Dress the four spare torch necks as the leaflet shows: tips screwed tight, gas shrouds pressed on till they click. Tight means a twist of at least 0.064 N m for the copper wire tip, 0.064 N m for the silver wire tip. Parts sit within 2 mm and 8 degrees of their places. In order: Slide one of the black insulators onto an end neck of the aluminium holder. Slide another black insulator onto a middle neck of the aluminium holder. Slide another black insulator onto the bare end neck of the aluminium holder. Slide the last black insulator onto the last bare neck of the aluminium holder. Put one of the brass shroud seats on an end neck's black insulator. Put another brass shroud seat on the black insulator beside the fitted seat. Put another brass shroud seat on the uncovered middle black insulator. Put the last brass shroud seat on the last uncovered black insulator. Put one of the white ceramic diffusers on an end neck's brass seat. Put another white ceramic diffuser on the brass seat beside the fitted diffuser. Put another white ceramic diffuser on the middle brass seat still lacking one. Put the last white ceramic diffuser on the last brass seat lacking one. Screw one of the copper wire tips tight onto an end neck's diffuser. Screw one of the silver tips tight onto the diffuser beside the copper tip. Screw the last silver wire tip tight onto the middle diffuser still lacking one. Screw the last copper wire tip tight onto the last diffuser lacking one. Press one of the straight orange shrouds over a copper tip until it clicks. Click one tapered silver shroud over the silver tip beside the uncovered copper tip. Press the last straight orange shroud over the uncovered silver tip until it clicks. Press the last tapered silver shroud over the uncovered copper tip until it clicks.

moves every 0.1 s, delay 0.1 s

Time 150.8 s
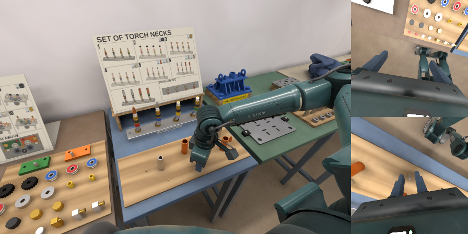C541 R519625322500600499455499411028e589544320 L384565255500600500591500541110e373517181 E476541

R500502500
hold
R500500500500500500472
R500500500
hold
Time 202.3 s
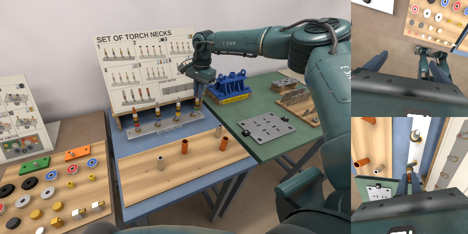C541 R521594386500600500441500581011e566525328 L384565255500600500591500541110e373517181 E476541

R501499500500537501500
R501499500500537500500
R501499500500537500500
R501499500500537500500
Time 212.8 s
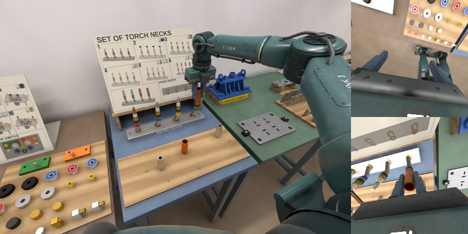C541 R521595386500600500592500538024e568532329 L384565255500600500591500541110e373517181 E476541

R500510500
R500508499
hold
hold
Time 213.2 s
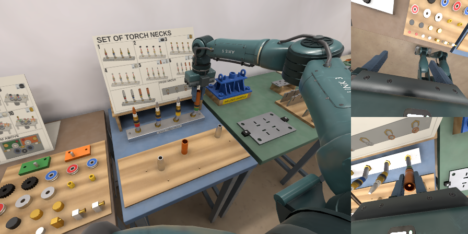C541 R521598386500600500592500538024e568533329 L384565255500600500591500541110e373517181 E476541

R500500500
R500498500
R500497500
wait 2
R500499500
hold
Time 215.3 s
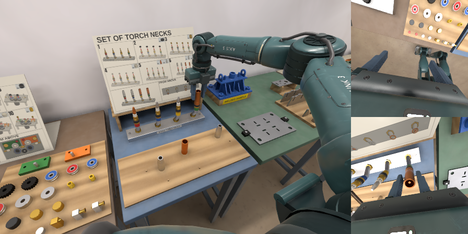C541 R521592386500600500592500538035e568530329 L384565255500600500591500541110e373517181 E476541

R508460491499500500506
R517479480
R525502472
R527521470
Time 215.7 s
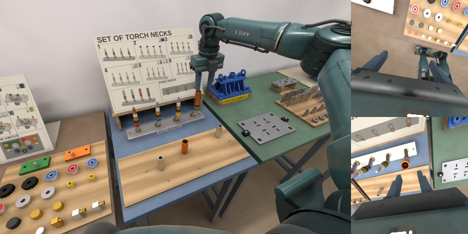C541 R528583378500600499592500538041e579527324 L384565255500600500591500541110e373517181 E476541

R525533472
R523538474500499500500
R521538476e526511484
R518536479
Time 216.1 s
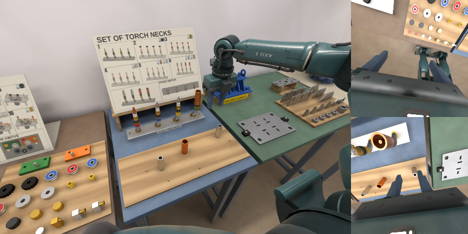C541 R538598366500600500592500539041e593533317 L384565255500600500591500541110e373517181 E476541

R514532483
R510525488
R506517493
R502508498
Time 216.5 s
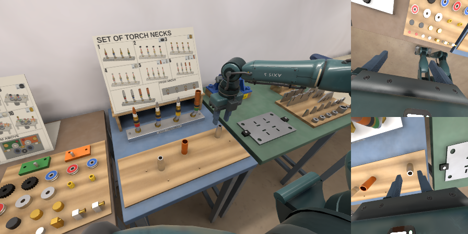C541 R542609361500600500592500539041e597536314 L384565255500600500591500541110e373517181 E476541

hold
hold
hold
R500517500
R500534500
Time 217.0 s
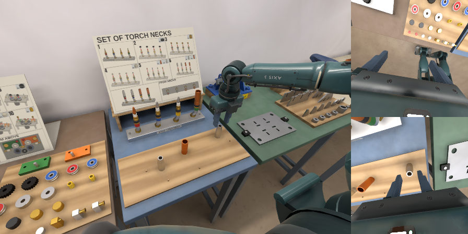C541 R542610361500600500592500539041e597537314 L384565255500600500591500541110e373517181 E476541

R500534500
R500523500
R500512499
hold
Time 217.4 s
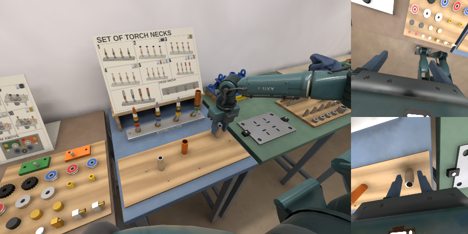C541 R542623361500600499592500539041e595541316 L384565255500600500591500541110e373517181 E476541

hold
R500500500500500500474
hold
hold
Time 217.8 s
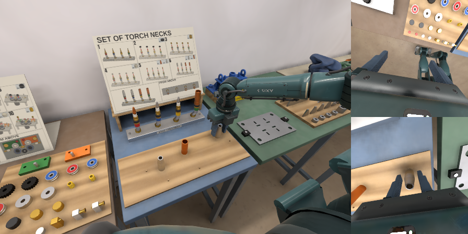C541 R542623361500600500592500539035e595541316 L384565255500600500591500541110e373517181 E476541

hold
hold
hold
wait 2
R493491501
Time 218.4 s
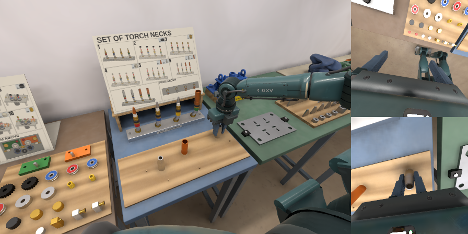C541 R542623361500600499592500539024e595541316 L384565255500600500591500541110e373517181 E476541

R484480502
R472471503e486489510
R463467505e477484515
R458466506
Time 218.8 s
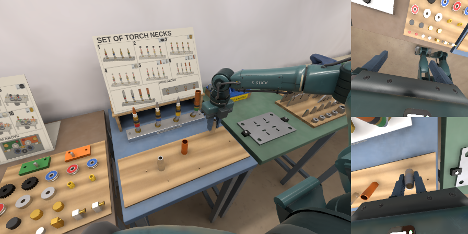C541 R533614362500600500592500539024e592538318 L384565255499600500591500541110e373517181 E476541

R457467506
R457469505
R456470506
R455470506
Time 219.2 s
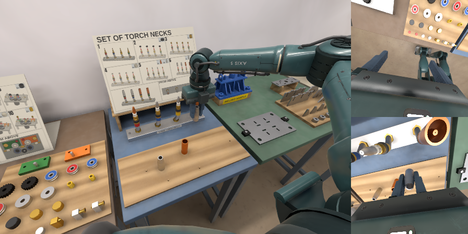C541 R512598365500600499592500539024e575531326 L384565255499600500591500541110e373517181 E476541

R455471506
R455472506
R455472506
R458475505
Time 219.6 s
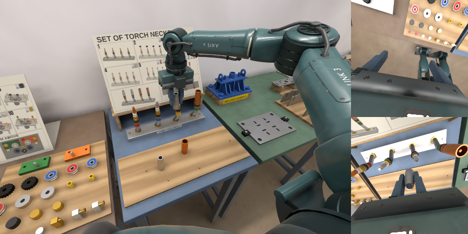C541 R493586368500600499592500539024e557526330 L384565255499600500591500541110e373517181 E476541

R463479504
R473486503
R482493502
R491498501
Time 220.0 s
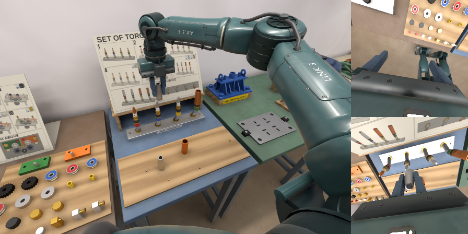C541 R480579369500600499592500539024e544524331 L384565255499600500591500541110e374517181 E476541

Re497496499
hold
R500499500
R500501500
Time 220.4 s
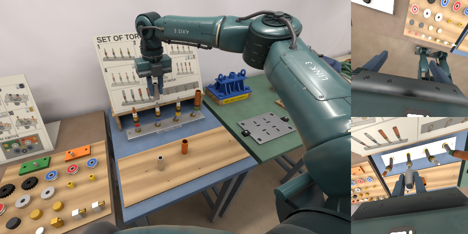C541 R479580369500600499592500539024e543523330 L384565255500600500591500541110e373517181 E476541

R500511500
R500522500
R501527501
R501525501
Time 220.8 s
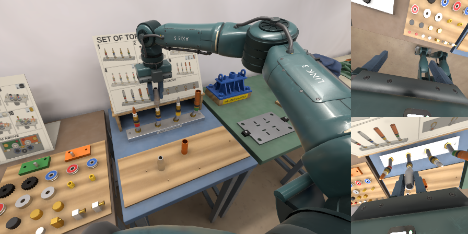C541 R479587369500600499592500539024e543527331 L384565255500600500591500541110e373517181 E476541

R500519499
R499511499
R500507500
R500506500
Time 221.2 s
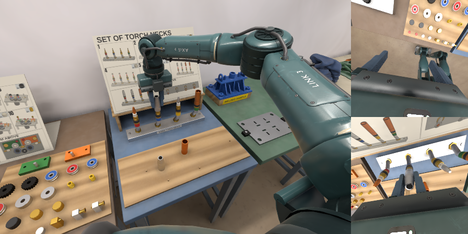C541 R479594369500600499592500539024e543530332 L384565255500600500591500541110e373517181 E476541

R500504500
hold
hold
R500504500
R500509500
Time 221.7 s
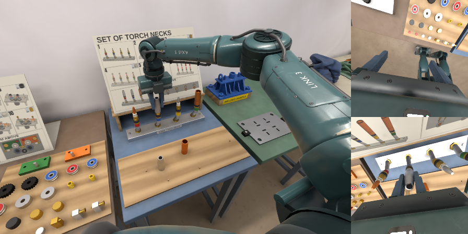C541 R479595369500600499592500539024e543531332 L384565255500600500591500541110e373517181 E476541

R500510500
R500507500
R500504500
hold
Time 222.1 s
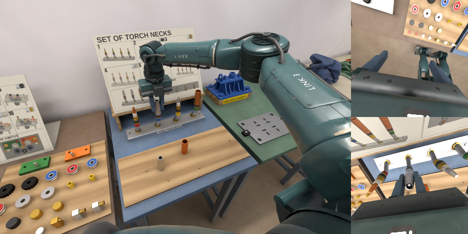C541 R479598369500600499592500539024e543532332 L384565255500600500591500541110e373517181 E476541

R500501500
R500498500
hold
R500497500
hold
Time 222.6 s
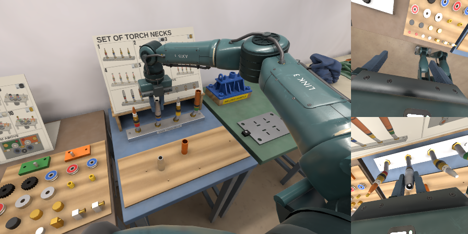C541 R479598369500600499592500539024e543532332 L384565255500600500591500541110e373517181 E476541

hold
R500499500
hold
hold
hold
R500500500
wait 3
R500500500500500500514
R500500500500500500511
hold
hold
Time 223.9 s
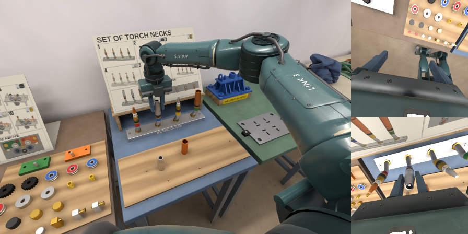C541 R479598369500600499592500539038e543532332 L384565255500600500591500541110e373517181 E476541

R500497500
R500485500
R502472499
R506460494
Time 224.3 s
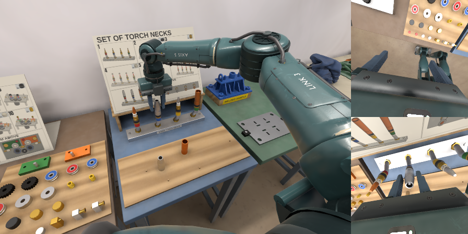C541 R479593369500600499592500539035e544529331 L384565255500600500591500541110e373517181 E476541

R511459487500500500506
R521479477
R529504469
R531523467
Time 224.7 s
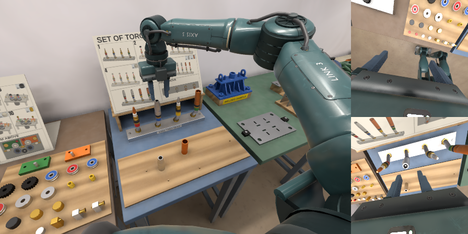C541 R486581362500600500592500539041e557524330 L384565255500600500591500541110e374517181 E476541

R529533469e537509495
R527538471e533511494
R525539473e528512494
R522537476e522514495
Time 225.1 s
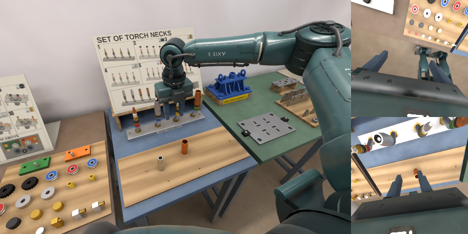C541 R498595348500600500592500539041e571528328 L384565255500600500591500541110e373517181 E476541

R518532480
R512525486
R507517493
R503508497
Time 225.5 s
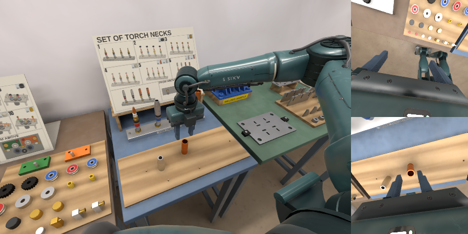C541 R505608340500600500592501539041e576533326 L384565255500600500591500541110e373517181 E476541

R501502499
R500500500
hold
R500504500
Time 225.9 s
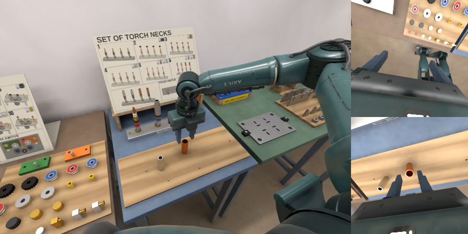C541 R506609340500600499592501539041e577533326 L384565255500600500591500541110e373517181 E476541

R500519500
R500533500
R500532500
R500522500
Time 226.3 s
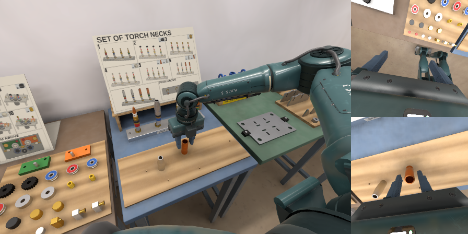C541 R506620340500600499592501539041e575538327 L384565255500600500591500541110e373517181 E476541

R500511500
R500504500
hold
R500500500500500500474
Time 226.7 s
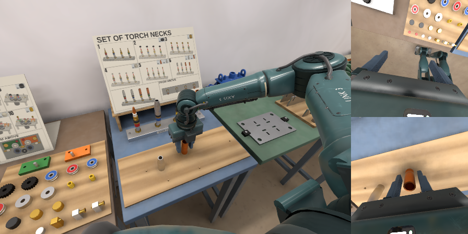C541 R506623340500600499592501539041e574540328 L384565255500600500591500541110e373517181 E476541

hold
R500500500
hold
hold
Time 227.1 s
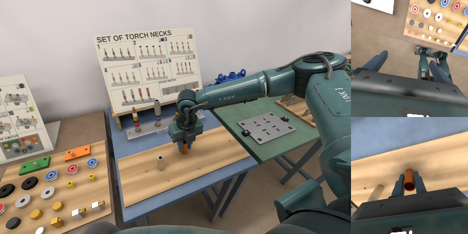C541 R506623340500600499592501539024e574540328 L384565255500600500591500541110e373517181 E476541

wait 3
R500490503
R499477507
R497466514e501484499
R496460521e496481500
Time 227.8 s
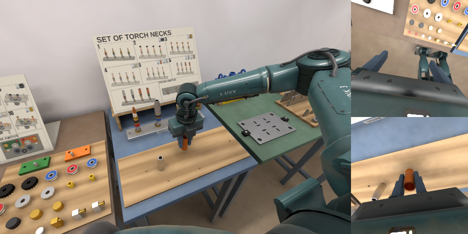C541 R505614343499600499592501539024e575536327 L384565255500600500591500541110e373517181 E476541

R496459526
R496460529
R495462532
R495463532
